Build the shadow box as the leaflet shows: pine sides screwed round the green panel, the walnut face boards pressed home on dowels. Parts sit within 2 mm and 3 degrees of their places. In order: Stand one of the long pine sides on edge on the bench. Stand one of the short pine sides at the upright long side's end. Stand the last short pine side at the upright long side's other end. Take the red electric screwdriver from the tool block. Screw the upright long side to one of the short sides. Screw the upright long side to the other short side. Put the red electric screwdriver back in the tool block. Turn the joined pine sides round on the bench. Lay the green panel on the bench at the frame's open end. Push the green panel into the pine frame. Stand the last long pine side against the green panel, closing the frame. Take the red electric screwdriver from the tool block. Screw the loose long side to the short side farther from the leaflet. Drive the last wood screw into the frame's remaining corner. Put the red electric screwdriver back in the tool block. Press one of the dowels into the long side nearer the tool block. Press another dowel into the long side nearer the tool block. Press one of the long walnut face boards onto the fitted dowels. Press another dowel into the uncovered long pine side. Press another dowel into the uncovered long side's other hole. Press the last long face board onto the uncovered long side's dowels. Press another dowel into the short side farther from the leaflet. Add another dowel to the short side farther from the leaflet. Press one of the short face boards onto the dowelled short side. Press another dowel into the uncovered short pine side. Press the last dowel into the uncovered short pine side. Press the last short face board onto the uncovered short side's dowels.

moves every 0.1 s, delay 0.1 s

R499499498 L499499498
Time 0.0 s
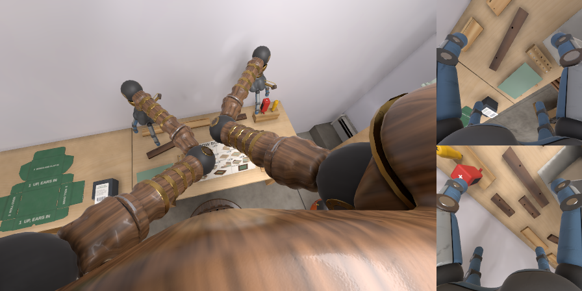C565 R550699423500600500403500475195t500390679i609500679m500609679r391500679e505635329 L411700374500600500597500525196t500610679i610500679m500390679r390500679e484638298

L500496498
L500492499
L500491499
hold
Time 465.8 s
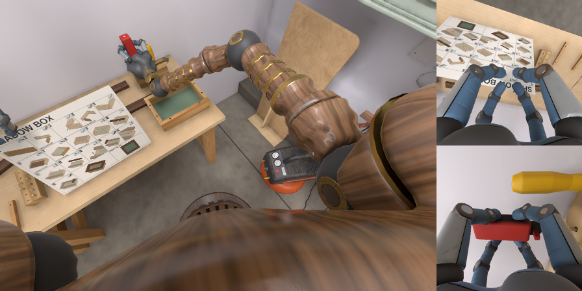C565 R394637444442494581440570462048t500463677i529492675m491531674r464504677e521583366 L347601308500600500511500401028t500523679i523500678m500476679r476500679e335528204

R502517498t501527486
R501511499t501527486
R501506499t501527486m505462473
R502502499t501527486
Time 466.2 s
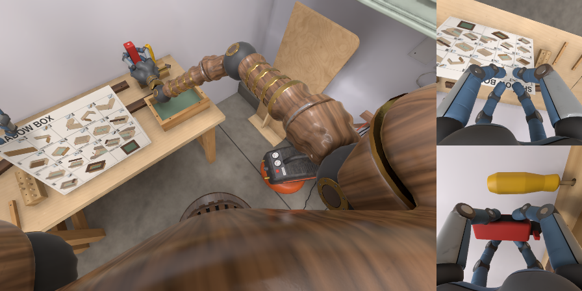C565 R394645443441494581440570462048t500463677i529492675m491531674r464504677e519590364 L347601308500600500511500401028t500523679i523500678m500476679r476500679e335528204

Rt501527486
Rt501527486
Rt501527486
Rt501527486
Rt501514494i479504489m503479489r524496489
Rt500501500i499500500m500499500r501500500
Rt500499500i501500500m500501500r499500500
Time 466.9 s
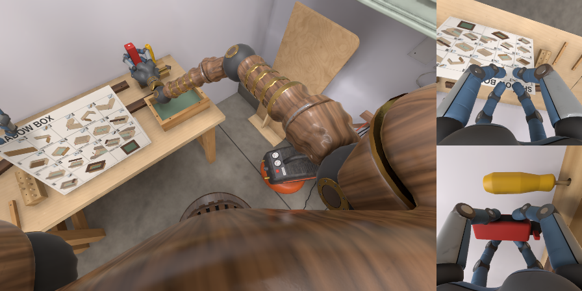C565 R394646443442494581440570462049t500463677i530492675m491532674r463505678e519591364 L347601308500600500511500401028t500523679i523500678m500476679r476500679e335528204

Rt500499500i501500500
Rt500498499i501501499m500500499r500499499
Rt500498500i502501500m500501500r499499500
Rt500490500i515504501m504511502r490497500
Rt500484501i523505503m505519504r484495501
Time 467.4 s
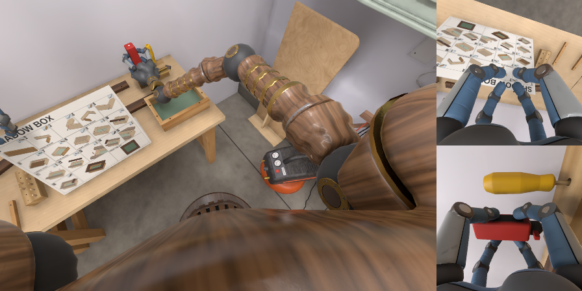C565 R394646443442494581440570462056t500459677i533492676m490535675r460505678e519590364 L347601308500600500511500401028t500523679i523500678m500476679r476500679e335528205

Rt500488501i518506503m507516504r487496501
Rt500496501i508504502m505509502r494498501
Rm504503500r499499500
Ri500502500m502501500
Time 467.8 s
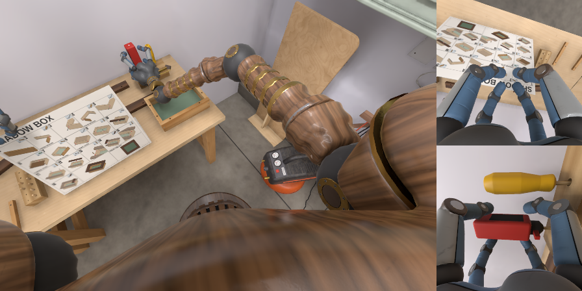C565 R394646444442494581440570462086t500446679i553498679m498552679r447501679e519590364 L347601309500600500511500401028t500523679i523500678m500476679r476500679e335528205

R503499497t500501500i500501500
R506499492
R512500485e507497503
R518501476e514495505
